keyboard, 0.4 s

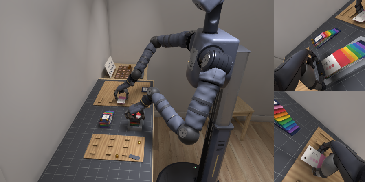R -110 762 1312, -1 100 0, -100 -1 8, 55, tips 15 12 125, 23 83 126, 6 82 125, -10 41 61, -21 40 54. L -10 726 995, 0 100 0, 100 0 -7, 33, tips 15 -14 110, 15 -79 111, 6 -44 67, -10 -41 60, -21 -40 55. Base. Camera 802, 0 47 88, 100 0 0

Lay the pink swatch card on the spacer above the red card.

R> r17 x15 L> f1 x15
